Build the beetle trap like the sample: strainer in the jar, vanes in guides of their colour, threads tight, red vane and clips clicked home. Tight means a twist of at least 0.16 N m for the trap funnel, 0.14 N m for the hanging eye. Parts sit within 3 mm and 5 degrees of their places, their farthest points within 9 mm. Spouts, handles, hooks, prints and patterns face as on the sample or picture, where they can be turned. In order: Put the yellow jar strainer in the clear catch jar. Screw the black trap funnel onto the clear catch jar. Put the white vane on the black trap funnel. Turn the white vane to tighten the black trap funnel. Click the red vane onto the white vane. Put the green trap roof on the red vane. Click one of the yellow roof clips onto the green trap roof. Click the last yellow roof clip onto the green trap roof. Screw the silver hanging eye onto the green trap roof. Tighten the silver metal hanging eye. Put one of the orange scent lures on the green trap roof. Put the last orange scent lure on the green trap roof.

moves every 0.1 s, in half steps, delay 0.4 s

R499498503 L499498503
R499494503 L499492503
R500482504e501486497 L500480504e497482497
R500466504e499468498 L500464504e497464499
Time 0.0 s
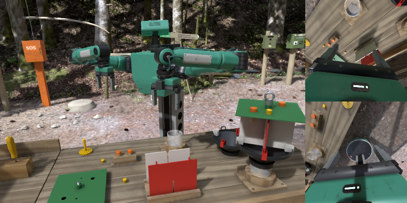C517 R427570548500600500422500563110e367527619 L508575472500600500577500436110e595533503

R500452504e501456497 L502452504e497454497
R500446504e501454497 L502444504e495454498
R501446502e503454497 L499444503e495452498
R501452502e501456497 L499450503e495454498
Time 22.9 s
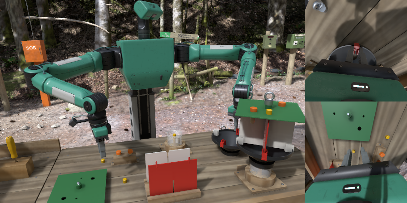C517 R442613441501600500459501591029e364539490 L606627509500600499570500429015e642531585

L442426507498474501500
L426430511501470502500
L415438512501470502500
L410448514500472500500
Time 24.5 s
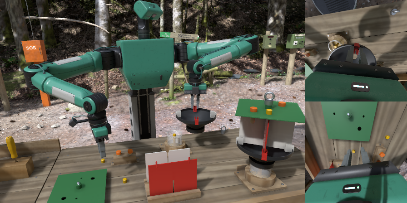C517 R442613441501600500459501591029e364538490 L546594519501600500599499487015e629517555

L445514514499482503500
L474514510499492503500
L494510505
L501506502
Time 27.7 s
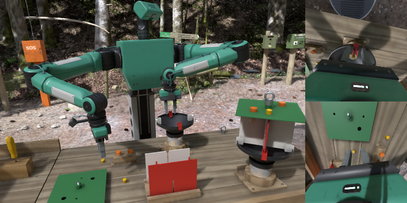C517 R441613441501600500459501591029e364539490 L517603525501600500599499516034e606523528

L501486502
L500470500500498500500e503476503
L499456494500488500500e502466504
L496446482498476501500
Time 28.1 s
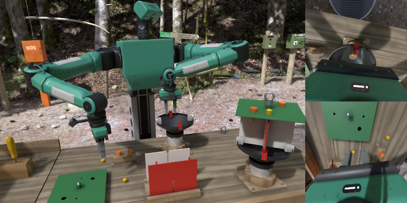C517 R441613441501600500459501591029e364539490 L517603525501600500599499516034e606523528

L495444465500468500500
L493448450500466500500
L490456439500464500500
L490462430500462500500
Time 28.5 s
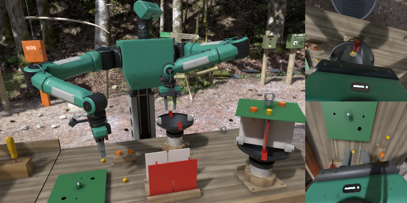C517 R441613441501600500459501591029e364538490 L517596524501600500598499522034e606519529

L490468424498464501500
L491476421498464501500
L489484417498462501500e469494481
L490490415498462501500e467494480
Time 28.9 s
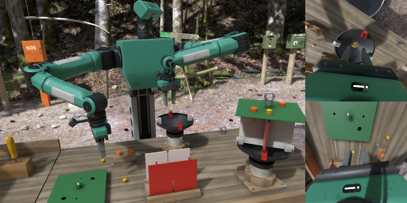C517 R441613441501600500459501591029e364538490 L515585512501600501588499547034e605513528

L489498413498464501500
L490506415500464500500
L492512414500462500500
L493518416497462499497
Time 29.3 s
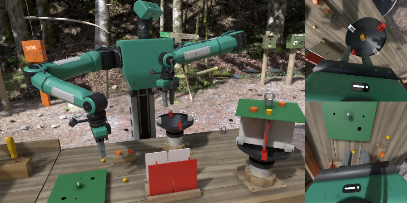C517 R441613441501600500459501591029e364538490 L512581493501600501571499570034e599511525

L493524417497464499500e456520476
L493530417498464501500e448524473
L492534420498464501500e450528477
L493540422497464499500
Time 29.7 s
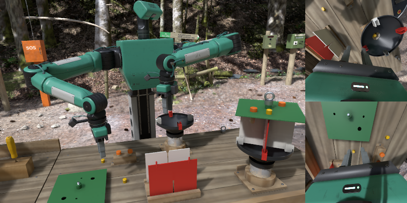C517 R441613441501600500459501591029e364538490 L510583474500600502549498587034e591513520

L495544426497462499500
L496546432497462499500
L496548438497464499500
L497548449497466499500
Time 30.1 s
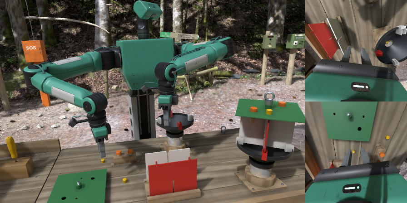C517 R441613441501600500459501591029e364538490 L508590455500600501523499597031e581518514

L499540468497474499500
L500528485498484501500
L501516497498492501500
L503506501
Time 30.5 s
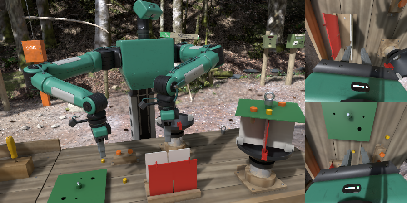C517 R441613441501600500459501591029e364538490 L507600440501600501495499600031e568526509

L502502504
hold
hold
hold
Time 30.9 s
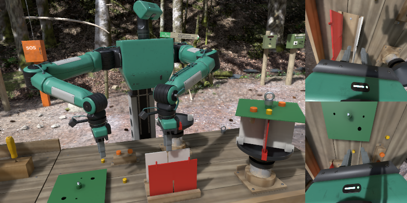C517 R441613441501600500459501591029e364538490 L507605436500600501483499599031e563531508

L502510504e491504500
L502522504
L500536504
L500544504
L501538502498502501500
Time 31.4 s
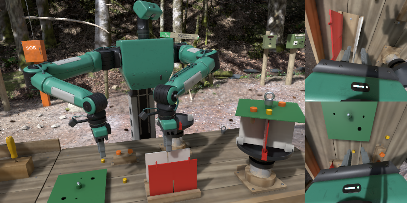C517 R441613441501600500459501591029e364538490 L506606436501600500484500599031e563532508

L501528502
L502514504
hold
hold
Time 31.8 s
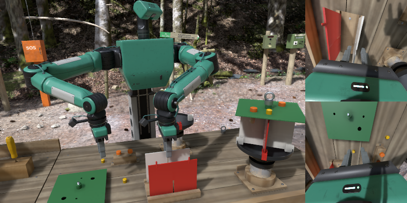C517 R441613441501600500459501591029e364538490 L506614436501600501484500599031e561536508

L502496504500500500469
hold
hold
hold
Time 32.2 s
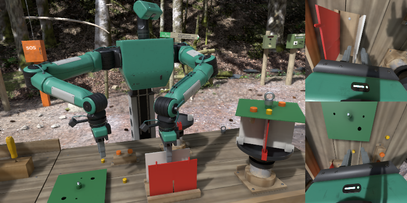C517 R441613441501600500459501591029e364538490 L506618436500600500484500599031e561538509

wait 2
L502486504
L502470504
L502448504e504474500
L501430508e509458500
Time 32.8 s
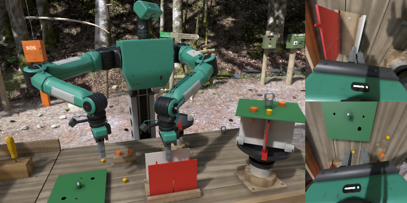C517 R441613441501600500459501591029e364538490 L506617436500600500484500599004e561538509

L508416523e528450503
L515410537e544448511
L516408550501498502500e550444515
L517410558e553440520
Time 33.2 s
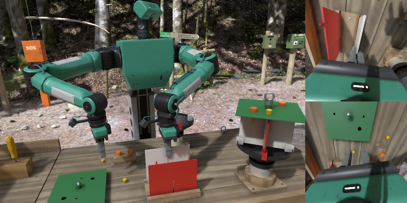C517 R441613441501600500459501591029e364538490 L507612436500600500485500599004e562535508

L521416565
L521420570
L520424574
L518428579
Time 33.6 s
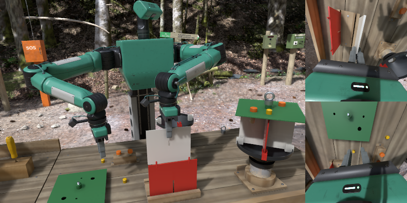C517 R441613441501600500459501591029e364538490 L509593443500600500484500599004e572522511

L519436586e548456533
L520444588
L520452594
L518464599
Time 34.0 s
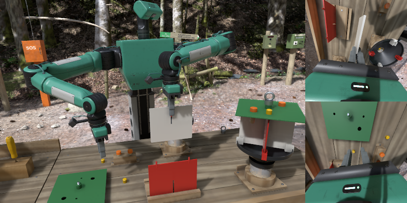C517 R441613441501600500459501591029e364538490 L513576457500600499484501599004e585510517

L517476602502500499500
L516490603e541482536
L513508597
L509522584e524490524
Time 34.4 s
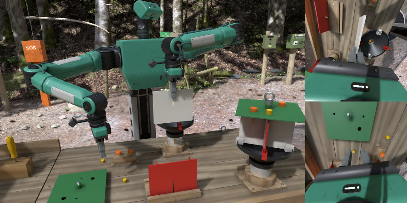C517 R441613441501600500459501591029e364538490 L517564476500600499484501599004e596501525

L507526554e507478516
L503522525e495472509
L500514509e495484502
L500506504e497498499
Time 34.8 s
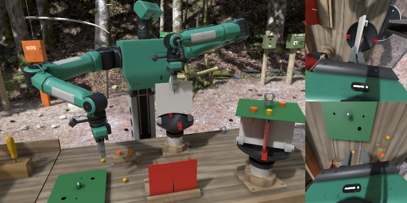C517 R441613441501600500459501591029e364538490 L520562497501600500484500599004e605498533

hold
hold
L503506503e500500500
L503514503e497498499
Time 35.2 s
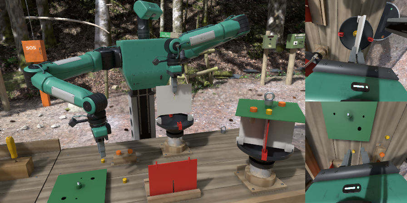C517 R441613441501600500459501591029e364538490 L521567504501600500484500599004e606493536

L503520503500498500500e495496498
L501524502e494496496
L501526502e491494495
L502524504e489490496
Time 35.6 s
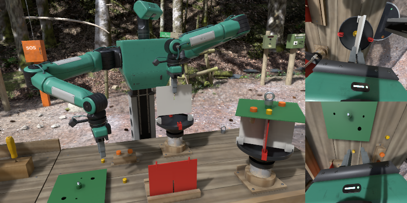C517 R441613441501600500459501591029e364538490 L521568504501600500484500599004e606493536

L502520504e492492497
L501512502498500501500e495496498
L501506502e499500498
Le499502498
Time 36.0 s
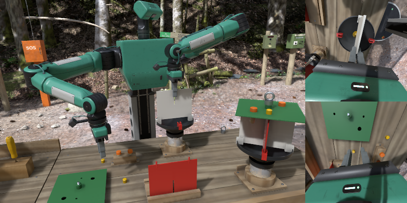C517 R441613441501600500459501591029e364538490 L521574504501600501483499598004e604491535

hold
hold
L502504504500502500500
L502506504500510500500
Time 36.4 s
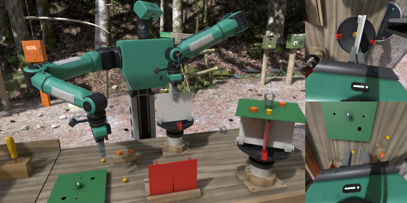C517 R441613441501600500459501591029e364538490 L521577504501600500483500598004e602489535

L502508504500538500500
L503508501501566502500
L503508501501590502500e508526494
L501508502500604500500
L500508504500608500500
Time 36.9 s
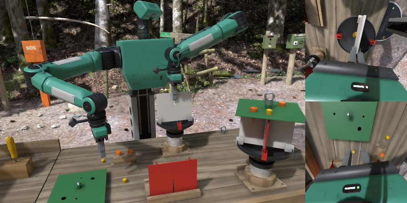C517 R441613441501600500459501591029e364538490 L521577504501600500486500599004e602489535

L502508504500610500500
L502508504500612500500e508530494
L502508504500612500500e506524495
L502508504500610500500e505524496
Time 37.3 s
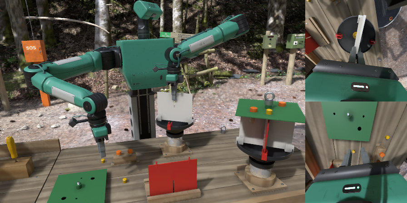C517 R441613441501600500459501591029e364538490 L521577504501600500547500588004e604493534

L502508504500610500500e505526496
L502508504500612500500e505524496
L502508504500610500500
L502508504500610500500
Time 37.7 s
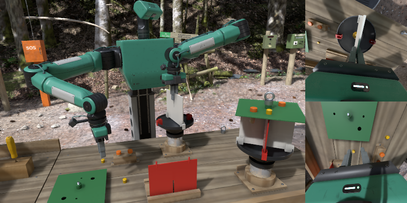C517 R441613441501600500459501591029e364538490 L521577504500600500597500524004e606498533

L502508504500610500500
L502508505500610500500e503522497
L502508505500610500500e504516498
L502508504502610499500e503518497
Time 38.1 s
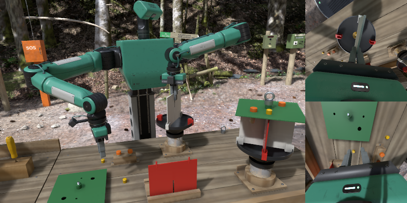C517 R441613441501600500459501591029e364538490 L520577504500600500583500444004e607502533

L502508504502612499500e505526496
L504508505500612500500e504520498
L504508505500610500500
L502508505499610498500
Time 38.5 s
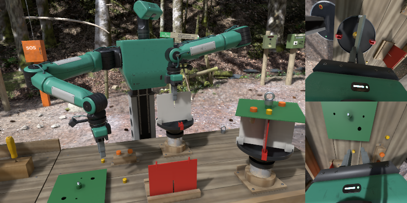C517 R441613441501600500459501591029e364538490 L521577504500600500515500401004e608506533

L502508504499610498500
L503508503499612498500e501516497
L503508503500612500500e502512499
L503508503500612500500
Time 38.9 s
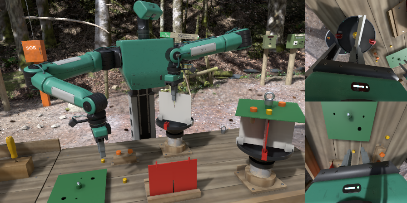C517 R441613441501600500459501591029e364538490 L521577504499600500436500423004e609509533

L503508503499610498500
L503508503499610498500e501514497
L503508503500608500500e502512499
L503508503500592500500
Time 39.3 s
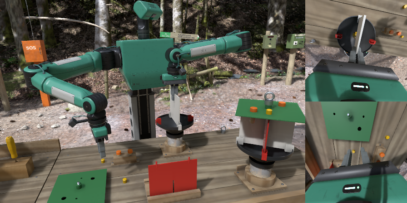C517 R441613441501600500459501591029e364538490 L521577504500600500400500496004e609512532

L503508503500570500500
L503504503500540500500
L503502503500514500540
hold
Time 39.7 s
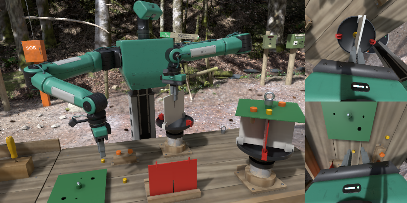C517 R441613441501600500459501591029e364538490 L521578504500600500429500571004e609514532

hold
hold
L500494504500498500500
L499482503500486500500
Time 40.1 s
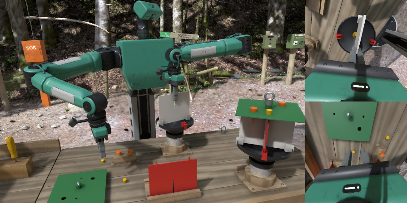C517 R441613441501600500459501591029e364538490 L521578504500600500457500590007e610516532

L501468502498470501500
L501458502498446501500e498468505
L500454504500422500500e495464504
L502464504500400500500e494464505
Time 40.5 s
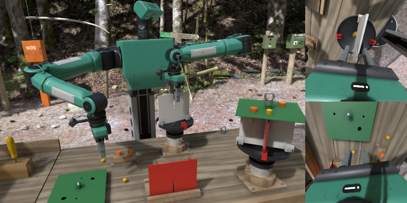C517 R441613441501600500459501591029e364538490 L521578504500600501456499590044e610516532

L501480502500388500500e498472505
L501492502500382500500e497478503
L502498504500382500500e497480503
L502498504500384500500
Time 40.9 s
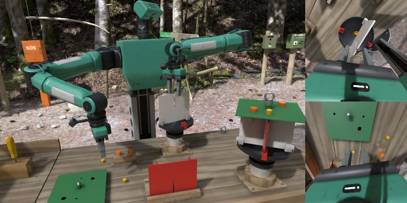C517 R441612441501600500459501591029e364538490 L521570504500600500425500566044e609510533

L502498504500382500500e495478504
L502500504500382500500
L501500502500382500500e493476503
L501504502500382500500
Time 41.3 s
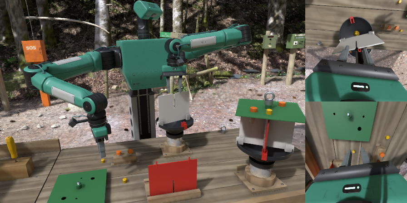C517 R441613441501600500459501591029e364538490 L521567504500600500401500485044e609504534

L502510504498386501500e493480503
L502526504500396500500e493490499
L502540504500408500500e492502493
L501542502500432500500e493510490
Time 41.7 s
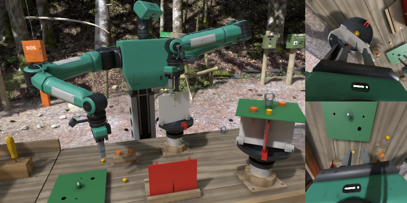C517 R441613441501600500459501591029e364538490 L521567504500600500449501414044e607498535

L501532502500458500460
L501518502500480500460
L502506504498494501465
hold
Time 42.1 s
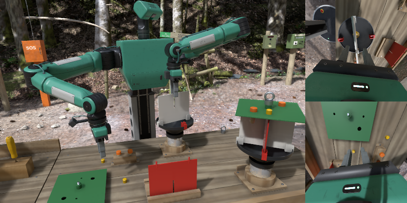C517 R441613441501600500459501591029e364538490 L521573504500600500526500403044e606496535

L502498504500502500500
hold
hold
L501502502500502500500
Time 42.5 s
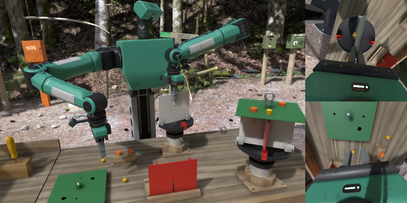C517 R441613441501600500459501591029e364538490 L521578504500600500544500410003e605497534

L501506502498510501500
L502506504498536501500
L501506502500566500500
L501508502500592500500e505520496
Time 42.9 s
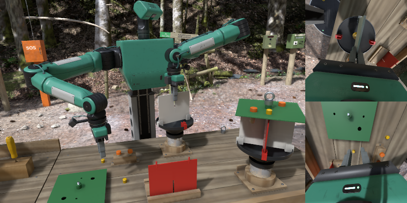C517 R441613441501600500459501591029e364538490 L521578504501600500544500410004e605497534

L503508503500608500500e505520498
L502508504500614500500e507524497
L502508504500616500500e506528495
L502508504500616500500e505524496
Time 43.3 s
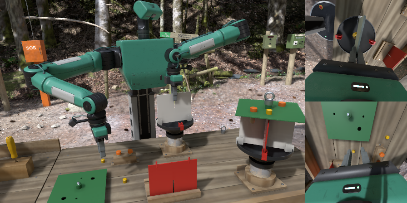C517 R441613441501600500459501591029e364538490 L521578504501600500518500402004e606499533

L502508504500616500500e505522498
L502508504502614499500e505524496
L502508504502614499500e505524496
L504508505500616500500e506520499
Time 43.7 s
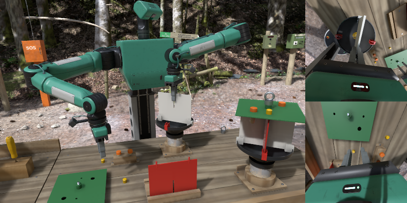C517 R441613441501600500459501591029e364538490 L521578504500600500439500420004e607503533

L504508505500614500500
L504508505502614499500
L503508503501612497500e499522494
L504508505499594498500e501514497
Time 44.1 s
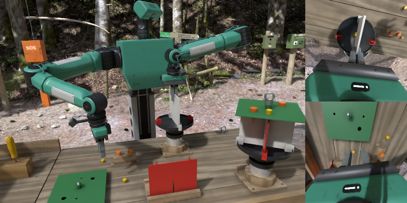C517 R441613441501600500459501591029e364538490 L520578504500600500400500495004e608506532

L504506505499572498500e499508498
L503504503501542497500
L503500503502514499540
hold
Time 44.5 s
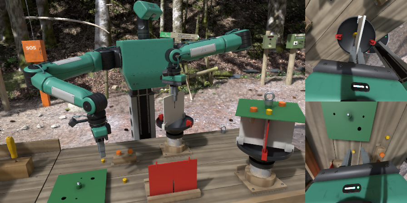C517 R441613441501600500459501591029e364538490 L520578504500600500431500572004e609510532

L503500503499500498500
hold
L500496504499498498500
L502482504500488500500
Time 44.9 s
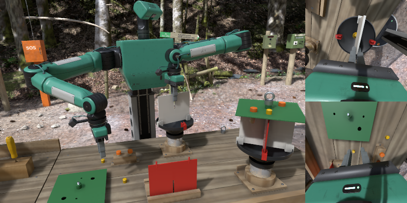C517 R441613441501600500459501591029e364538490 L521578504499600500459499591010e609511532

L501468502500472500500
L501456502500444500500
L502454504500420500500e498460510
L502466504498400501500e498462510
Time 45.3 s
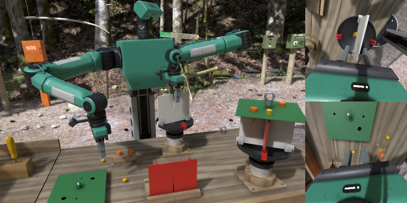C517 R441613441501600500459501591029e364538490 L521578504500600500458500591044e608511532

L501480502498388501500e494468507
L502492504500384500500e495476504
L502496504500384500500e493478503
L501500502500384500500
